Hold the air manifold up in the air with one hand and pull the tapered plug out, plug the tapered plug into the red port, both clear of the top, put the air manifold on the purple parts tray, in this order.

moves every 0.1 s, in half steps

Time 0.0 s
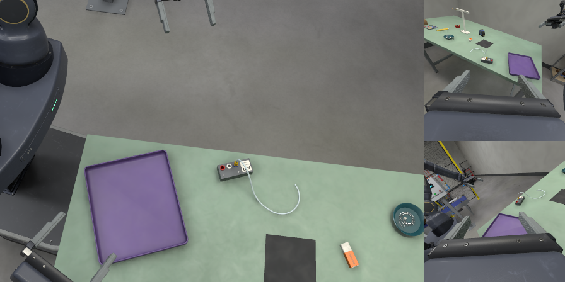C565 R460696288547528584577534446110e385628274 L504706419527540412406492468110e435626459

R498498501500500500460 L498498501
R499496503497498499460 L504506490502500499500
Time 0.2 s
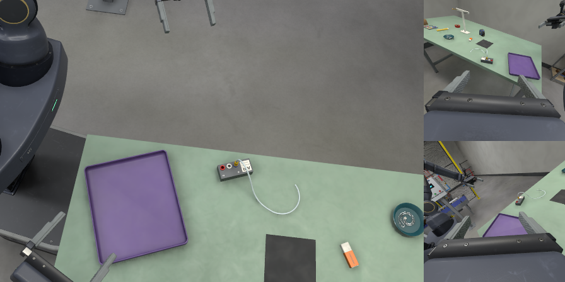C565 R460696288547528584577534446110e385628274 L504706419527540412406492468110e435626459

R499492507490494497460 L514518471506500500500
R500488511486490497460 L526530448509502501500
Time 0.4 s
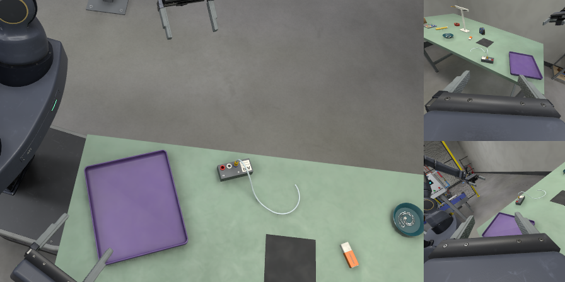C565 R460695289545531584579530447084e385627275 L507709414527543413406493468110e437627459

R502484514481486497460 L536540429513502501500
R502484516477484496469 L539544421516500502500
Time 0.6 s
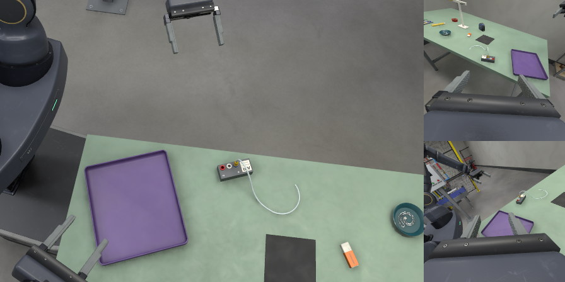C565 R461693290540537584582525449056e385626277 L511714406525547416405494468110e441629457

R500482517477484496500 L540546419515500500500
R500482515479484496500 L541546421515500500500
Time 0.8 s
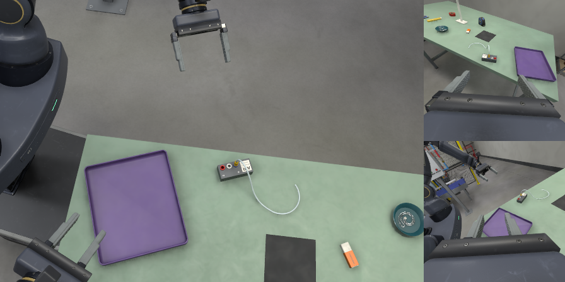C565 R461692292536544582586520452046e384624279 L516719397525552418405496468110e447631454

R502482514479484496500 L542546422517500500500
R502482516477484496500 L541546421517500500500
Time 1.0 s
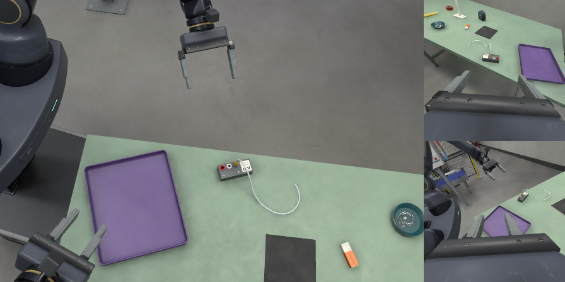C565 R461690293531550581589515456046e384623281 L521725388525557422405497468110e453634449

R502482514477484496500 L539548421515500500500
R502480514477484496500 L538550420513502501500
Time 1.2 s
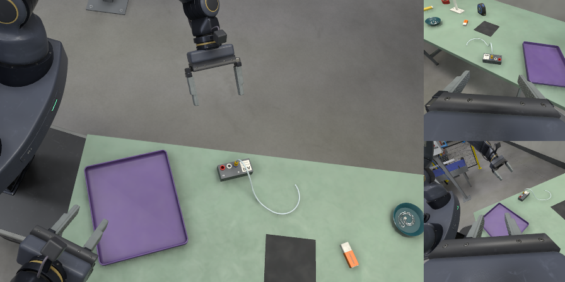C565 R462688295527557578591510461046e383621283 L525730379524561425405499469110e458637443

R502482514479484496500 L536552423511500500500
R502482514479486496500 L531554429508500499500
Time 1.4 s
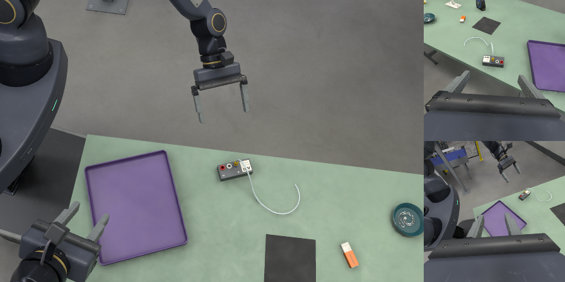C565 R462686296524563574594505466046e383620285 L529736370523564427405500469110e464641437

R501484513481486497500 L525554440504500500500
R500486511484488498500 L517548452
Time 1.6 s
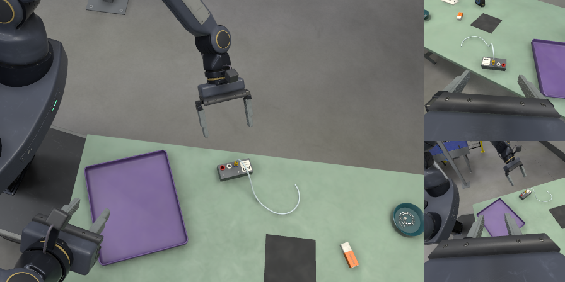C565 R463684298521567571595502470046e382619286 L532742364523565428405500470110e468646431

R499488509488492498500 L511538463
R499492507493494499500 L506522478
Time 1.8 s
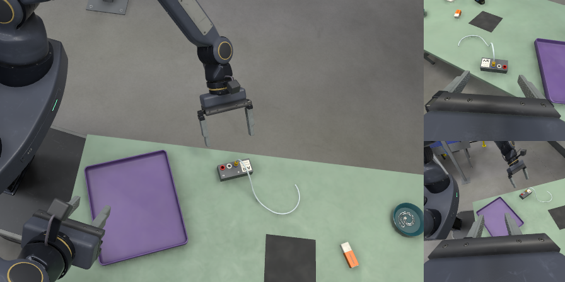C565 R463683298519570569596500473046e382619287 L533746360523565428405500469110e471651429

L501508491
R499498503
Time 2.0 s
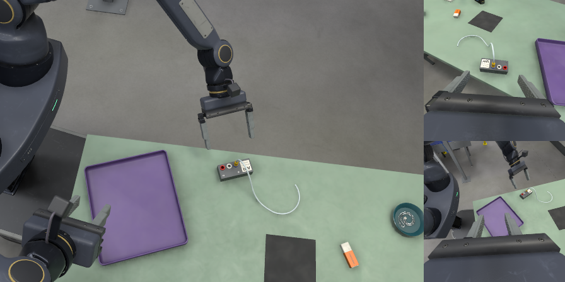C565 R463683299519571568596500473046e382619287 L533747360523565428405500469110e472652428

hold
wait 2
L498496501
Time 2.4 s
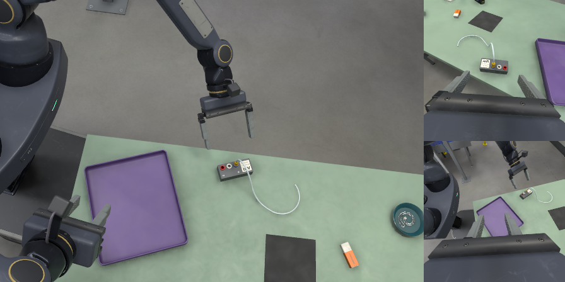C565 R463683299519571568596500473046e382619287 L533747360523565428405500469110e472652428

R496498502
R494498502 L497496503
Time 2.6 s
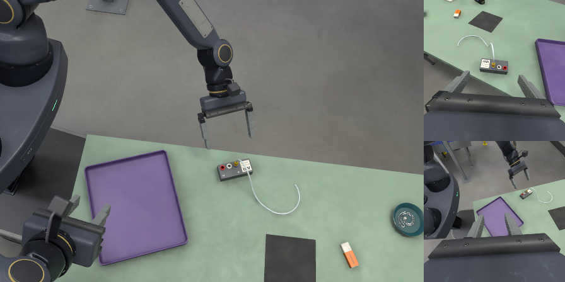C565 R463683299519571568596500473046e382619287 L533747360523565428405500469110e472652428

hold
L498498501
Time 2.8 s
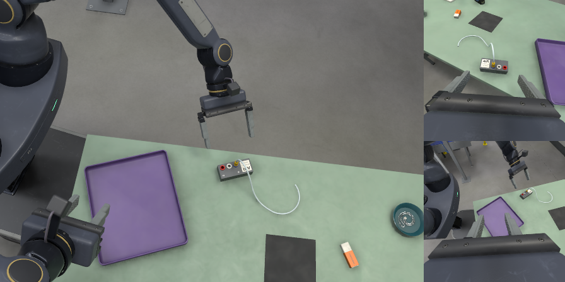C565 R462683299519571568596500473046e382619287 L533746360523565428405500469110e472651428

hold
L499502498
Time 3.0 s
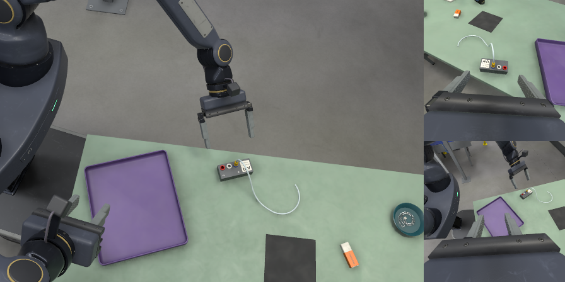C565 R462683299519571568596500473046e382619287 L533747360523565428405500469110e472651428

L503516486
L508530473500502500500
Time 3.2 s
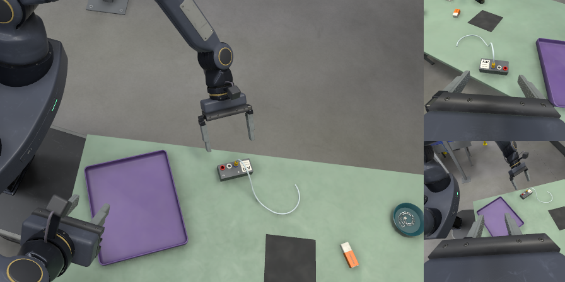C565 R462683299519571568596500473046e382619287 L534749357523565428405500469110e473653427

L511540463500504500500
L512544461500504500500
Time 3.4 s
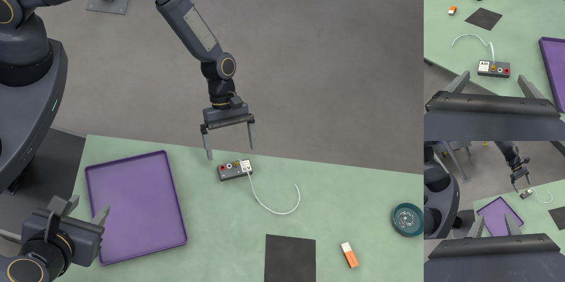C565 R462683299519571568596500473046e382619287 L535754353521565427404499471110e475657424

L510540466
L507530474499502498493
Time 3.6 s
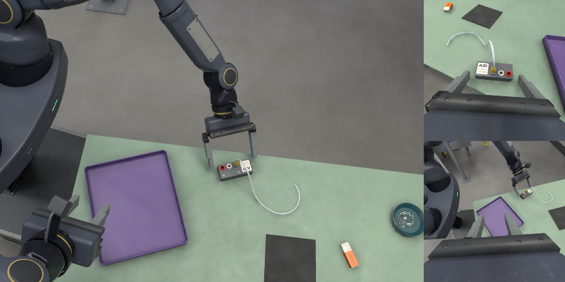C565 R462683299519571568596500473046e382619287 L536758349521565427404499472110e477662421

L506520483499502498500
L503512490
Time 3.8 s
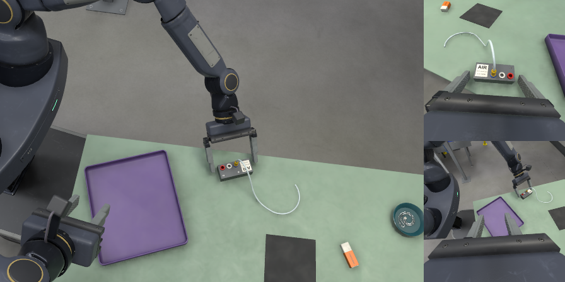C565 R462683299519571568596500473046e382619287 L537760348521565427404500473105e478665419

L500504496
hold
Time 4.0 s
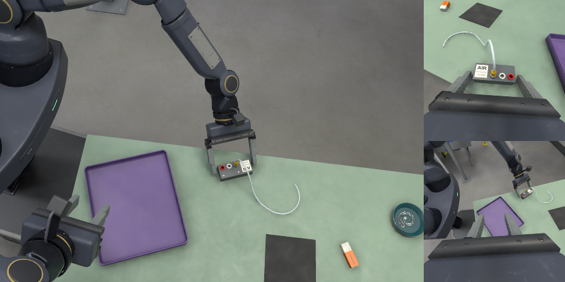C565 R462683299519570568596500473046e382619287 L537761347521565427404500473103e478666419

hold
L497498503500500500460
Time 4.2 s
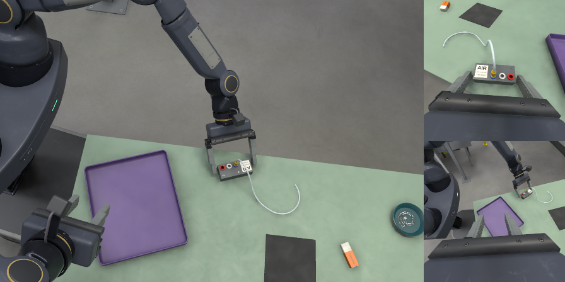C565 R462683299519570568596500473046e382619287 L537761347521565427404500473096e478666419

L499498503500500500460
L498498501500500500460
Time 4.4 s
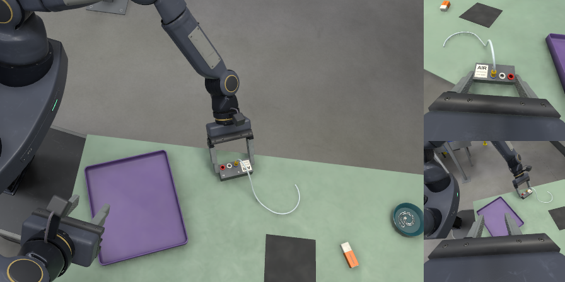C565 R462683299519570568596500473046e382619287 L537761347521565427404500473089e478666419

L498498501500500500490
L498498501500500500490
L498498501500500500490
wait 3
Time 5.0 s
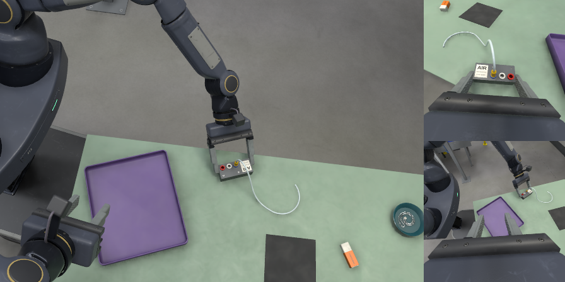C565 R462683299519570568596500473046e382619287 L537761347521565427404500473089e478666419

hold
hold
L490476497500504500500
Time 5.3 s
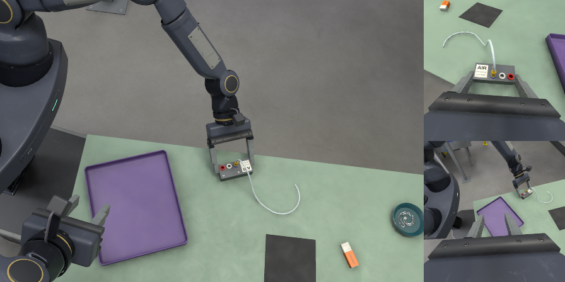C565 R462683299519570568596500473046e382619287 L537760347520565427404500473089e478666419

L481450495500508500500
L473422492500512500500
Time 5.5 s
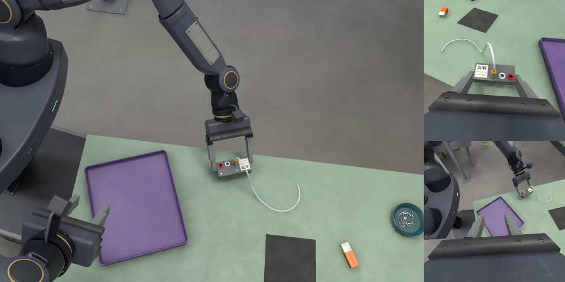C565 R462683299519570568596500473046e382619287 L535754346518565427403500477089e477662418

L465410488500514500500
L453406485500518500500
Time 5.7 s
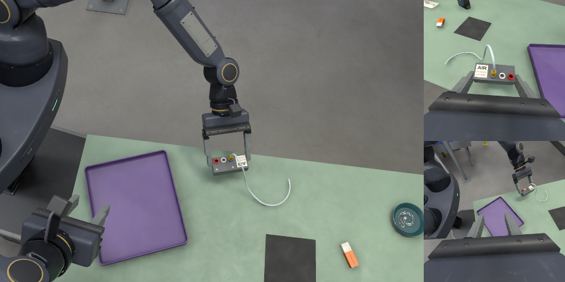C565 R462683299519570568596500473046e382619287 L531743345514565426402500482089e473654418

L442412478500520500500
L429428473500522500500
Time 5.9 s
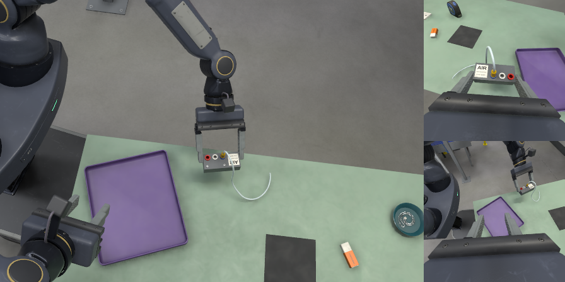C565 R462683299519570568596500473046e382619287 L524734342508566425401500490089e469647418

L416440469500524500500
L408452466500524500500
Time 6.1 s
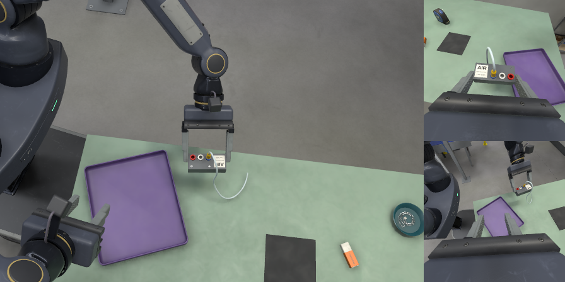C565 R462683299519570568596500473046e382619287 L514728339501566425400500499089e465641418

R499500503 L406464465500524500500
R506508510 L401470465498526501500
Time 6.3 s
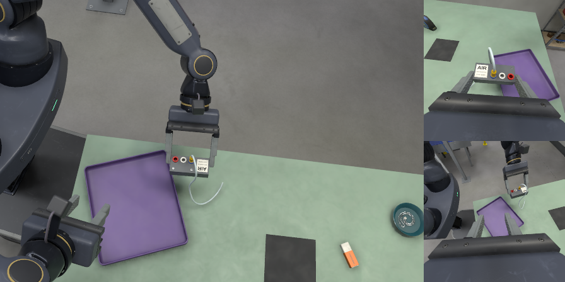C565 R463684299519571568596500473046e382619287 L504725334494566425400501508089e461637417

R513518521 L399472465498526501500
R515530533 L402474466500524500500
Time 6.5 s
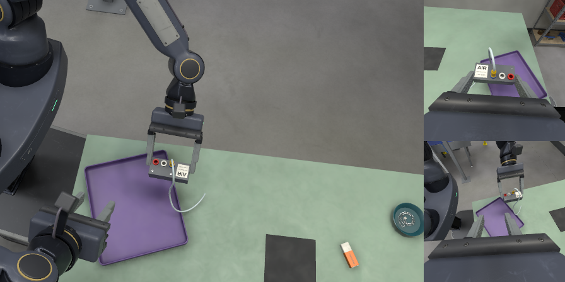C565 R464686302519570568596500474046e383619287 L493722331487565425402500518089e458634417

R516538539 L404474466500524500500
R511536539 L409476468500522500500
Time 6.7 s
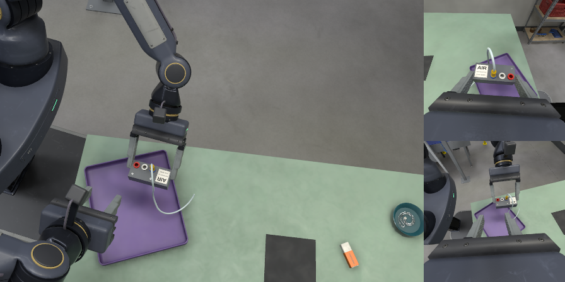C565 R466691306518570569596500474046e385620286 L482720327480566427404501527089e455631415

R508528531 L422480473501520502500
R505520524 L440484481499516503500
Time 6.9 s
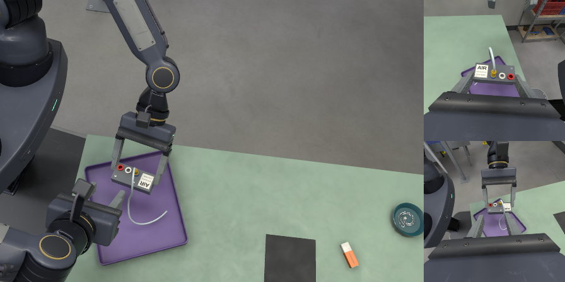C565 R467694309519570569596500474046e386620286 L474718324475566429406500533089e453629414

R503516518 L455488486498512501500
R500506511 L476492495
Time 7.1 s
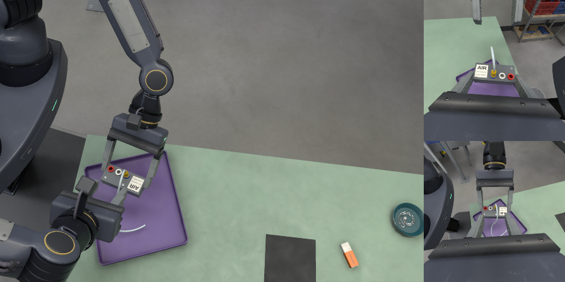C565 R468695310519570569596500473046e387620286 L471717322472565429407500537089e452628413

L491496499
hold
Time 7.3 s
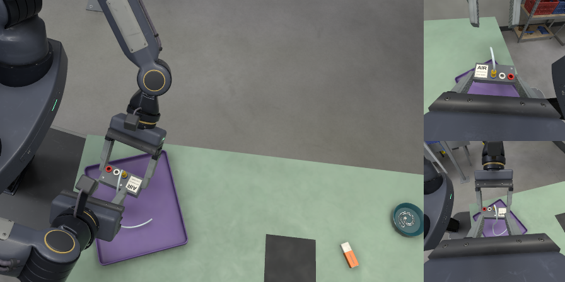C565 R468695310519570568596500473046e387620286 L470717322472565429407500537089e452628413

hold
hold
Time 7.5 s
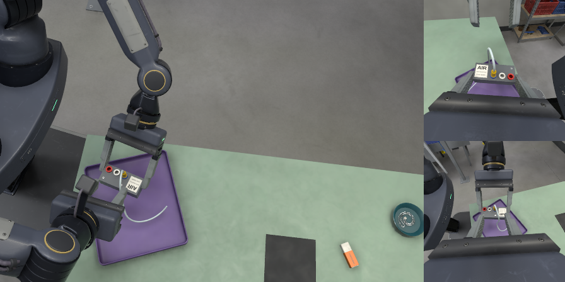C565 R468695310519570568596500473046e387620286 L470717322472565429407500537089e452628413

hold
hold
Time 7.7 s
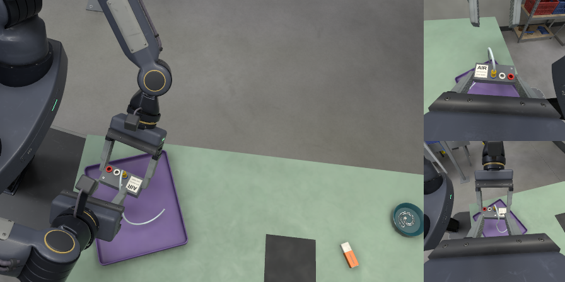C565 R468695310519570568596500473046e387620286 L470717322472565429407500536089e452628413

hold
hold
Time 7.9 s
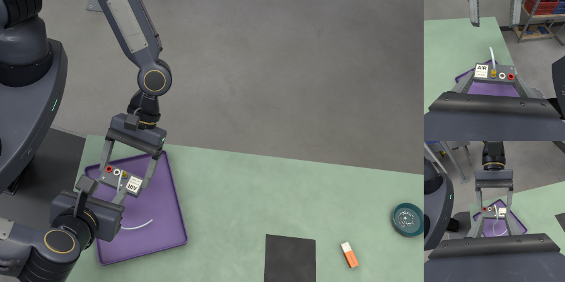C565 R468695310519570568596500473046e387620286 L470717322472565429407500536089e452628413

hold
hold
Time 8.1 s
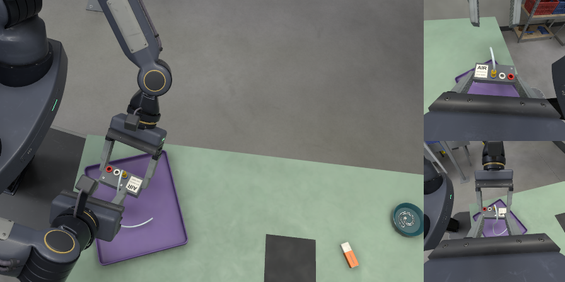C565 R468695310519570568596500473046e387620286 L470717322472565429407500536089e452628413

hold
hold
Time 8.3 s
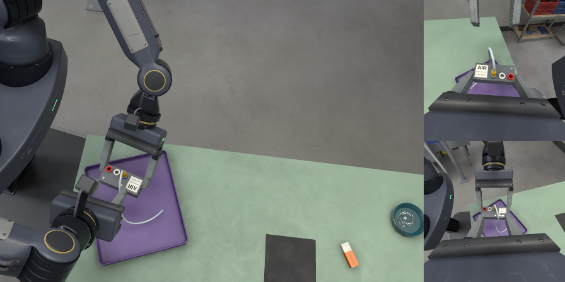C565 R468695310519570568596500473046e387620286 L470717322472565429407500536089e452628413

R502514516
R507530532
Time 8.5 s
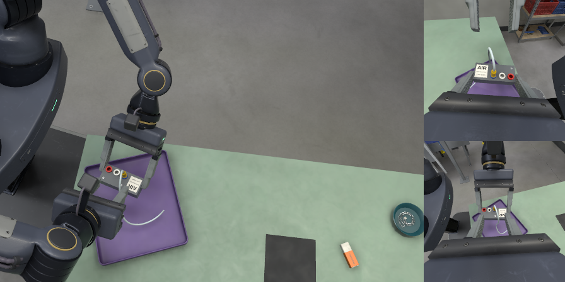C565 R468698313519570568596500473046e388621286 L470717322472565429407500536089e452628413

R508540542
R508544546
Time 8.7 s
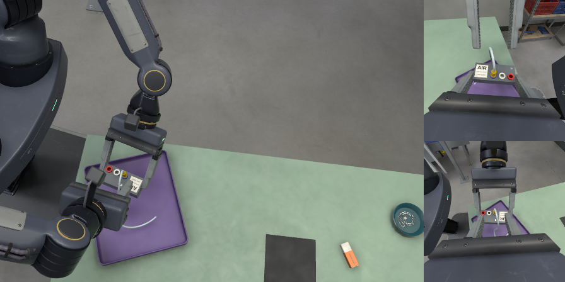C565 R470702317519570569596500473046e390621286 L470717322472565429407500536089e452628413

R508538540
R507530534497500499480
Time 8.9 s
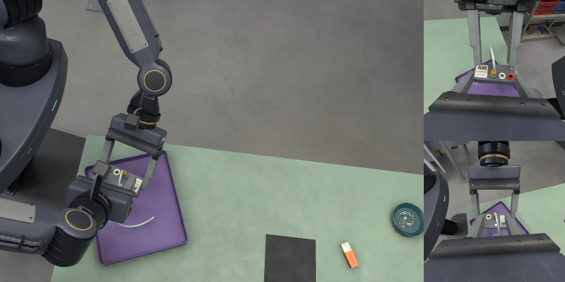C565 R471707321519571568596500474046e393622285 L470717322472565429407500536089e452628413

R505520524
R500512517500500500500
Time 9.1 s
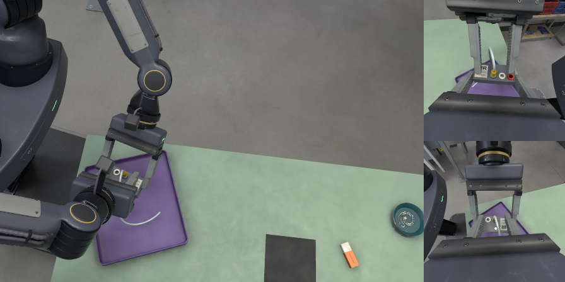C565 R471709324519571568596500474046e395623286 L470717322472565429407500536089e452628413

R499506507
hold
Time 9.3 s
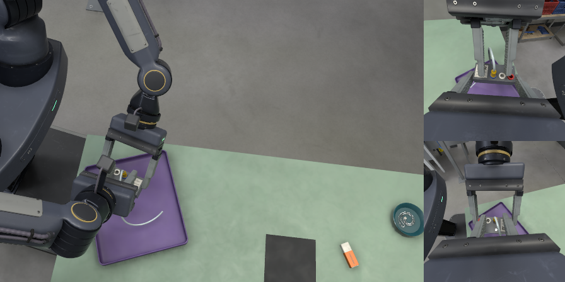C565 R471709324519571568596500474029e395623285 L470717322472565429407500536089e452628413

R498498501
R499498503500500500474
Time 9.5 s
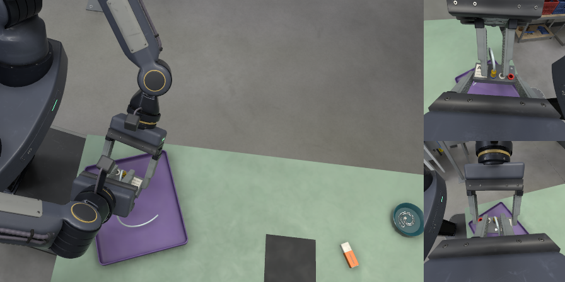C565 R471709324519571568596500473020e395623285 L470717322472565429407500536089e452628413

hold
R498498501
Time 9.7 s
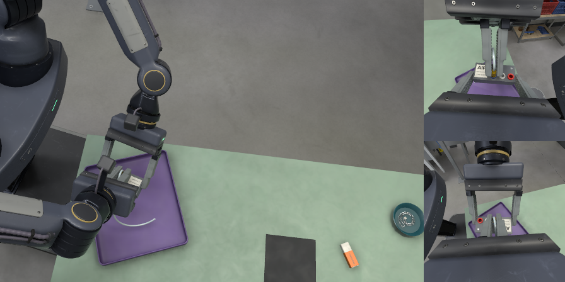C565 R471709324519571568596500473008e396623285 L470717322472565429407500537089e452628413

hold
hold
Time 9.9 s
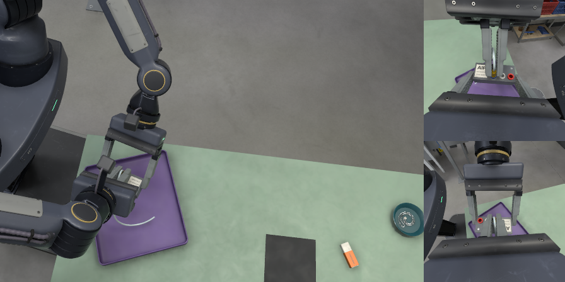C565 R471709324519571568596500473008e395623285 L470717322472565429407500537089e452628413

hold
hold
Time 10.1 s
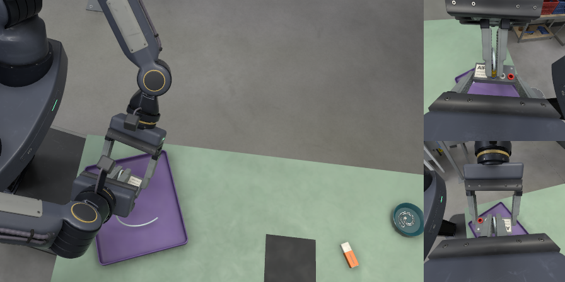C565 R471709324519571568596500473008e395623285 L470717322472565429407500537089e452628413

hold
hold
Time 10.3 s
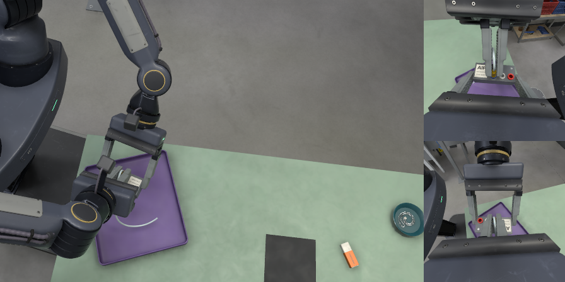C565 R471709324519571568596500473008e395623285 L470717322472565429407500537089e452628413

hold
hold
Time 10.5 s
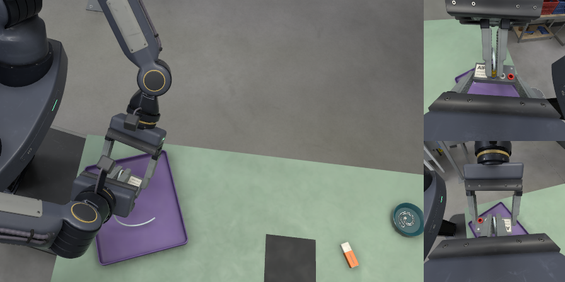C565 R471709324519571568596500473008e395623285 L470717322472565429407500537089e452628413

R497490503
R497482503
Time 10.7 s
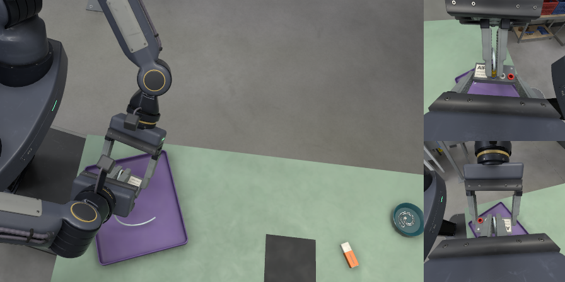C565 R471709324519571568596500473008e395623286 L470716322472565429407500537089e452628413

R497476503
R496474502
